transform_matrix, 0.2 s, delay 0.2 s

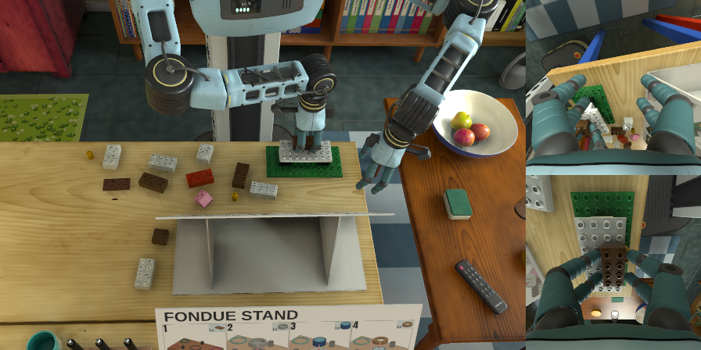R 340 66 71, 0 0 -100, -98 20 0, 33, tips 19 -24 130, 19 25 130, -19 25 130, -19 -24 130. L 467 182 81, -8 -19 -98, 92 -40 0, 72, tips 19 44 131, 19 -44 131, -19 -44 131, -19 43 131. Base. Camera 1024 -238 1001, -54 16 -83, 23 97 4
right matrix: -0.200 -0.980 -0.002 0.340 -0.980 0.200 -0.004 0.066 0.004 0.001 -1.000 0.071; gripper: 0.033; thumb: 0.019 -0.024 0.130; index: 0.019 0.025 0.130; middle: -0.019 0.025 0.130; ring: -0.019 -0.024 0.130
left matrix: 0.388 0.918 -0.078 0.467 0.898 -0.395 -0.192 0.182 -0.207 0.004 -0.978 0.081; gripper: 0.072; thumb: 0.019 0.044 0.131; index: 0.019 -0.044 0.131; middle: -0.019 -0.044 0.131; ring: -0.019 0.043 0.131
base: 0.000 0.000 0.000

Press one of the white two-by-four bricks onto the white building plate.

right matrix: -0.200 -0.980 -0.001 0.340 -0.980 0.200 -0.004 0.063 0.004 0.000 -1.000 0.081; gripper: 0.045; thumb: 0.019 -0.033 0.131; index: 0.019 0.033 0.132; middle: -0.019 0.033 0.131; ring: -0.019 -0.034 0.131
left matrix: 0.388 0.919 -0.078 0.468 0.899 -0.395 -0.190 0.182 -0.206 0.004 -0.979 0.081; ring: -0.019 0.044 0.131
